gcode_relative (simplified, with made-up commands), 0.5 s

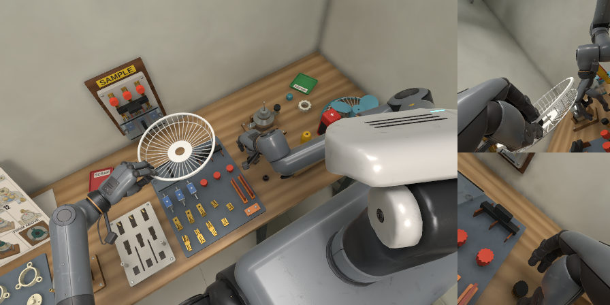R 478 -100 68, 0 0 -100, 100 -1 0, 49, tips 16 14 123, 26 79 124, 6 80 124, -13 40 67. L 491 210 230, 24 -64 -73, -25 68 -69, 0, tips 17 -42 123, 24 -54 124, 6 -51 124, -14 -43 57. Base. Camera 58 140 928, 47 -18 -87, -50 -86 -9

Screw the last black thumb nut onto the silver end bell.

T1 G91 G1 X0.9 Y-0.6 Z-18.4 A0.0 B0.0 C0.0 S36.5
T1 M100 (thumb) 0.1 8.8 0.0
T1 M100 (index) -0.7 -8.0 0.0
T1 M100 (middle) 0.0 -7.4 0.1
T2 G91 G1 X0.0 Y0.0 Z0.0 A0.0 B0.0 C0.0 S0.6
